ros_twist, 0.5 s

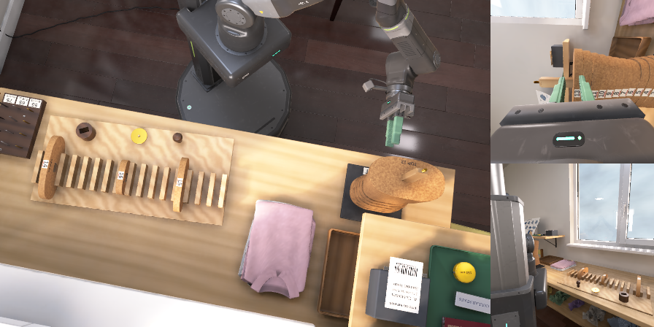R 629 75 326, 66 -75 -2, -10 -6 -99, 26. Base. Camera 623 -439 1478, -16 14 -98, 62 78 1

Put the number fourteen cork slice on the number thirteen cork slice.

twist: {linear: {x: -0.130, y: -0.181, z: -0.021}, angular: {x: -0.17, y: 0.57, z: 0.14}}
gripper: {position: 0.026}
cmd_vel: {linear: {x: 0.000, y: 0.000}, angular: {z: 0.000}}
